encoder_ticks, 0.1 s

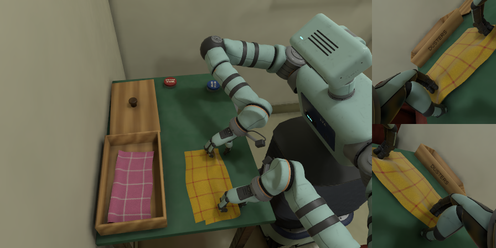R joints 123 45 -84 125 100 -117 153, 515 -14 13, 5 -1 -100, 99 -10 5, 35, tips 12 13 105, 18 60 106, 3 60 105. L joints 88 78 -52 137 86 -99 106, 535 172 14, 5 -1 -100, -99 11 -5, 35, tips 12 -13 105, 18 -60 105, 3 -60 105. Torso joints 43. Base. Camera 742 437 723, -16 -64 -75, -97 25 0
3451,2559,1093,3469,3187,721,3785,35,12,13,105,18,60,106,3,60,105,3049,2937,1455,3609,3027,923,3251,35,12,-13,105,18,-60,105,3,-60,105,43,0,0,2048

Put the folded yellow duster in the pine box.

3451,2558,1091,3469,3182,719,3787,29,12,14,105,18,54,106,3,55,105,3047,2936,1454,3609,3020,924,3252,30,12,-14,105,18,-55,105,3,-55,105,42,0,0,2048
